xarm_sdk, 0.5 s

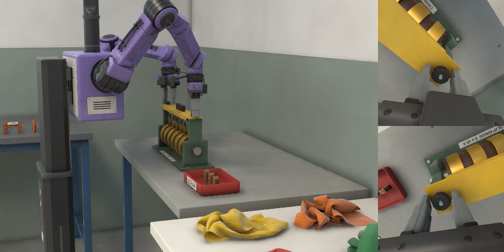R 405 -179 1039, 0 0 -100, 28 96 0, 37. L 432 201 1039, 0 0 -100, -52 86 -1, 37. Base. Camera -384 -2103 1356, 36 92 -17, 93 -37 0
right.set_servo_cartesian([405.4, -178.9, 1038.6, -179.8, -0.1, 163.5])
right.set_gripper_position(333)
left.set_servo_cartesian([432.3, 200.6, 1038.8, -179.7, 0.0, -148.9])
left.set_gripper_position(335)
base.move(0.0, 0.0, 0.0)

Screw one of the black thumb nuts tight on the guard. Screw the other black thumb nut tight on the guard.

right.set_servo_cartesian([405.6, -178.9, 1038.5, -179.8, 0.0, 232.5])
left.set_servo_cartesian([432.3, 200.8, 1038.9, -180.2, -0.1, -79.6])
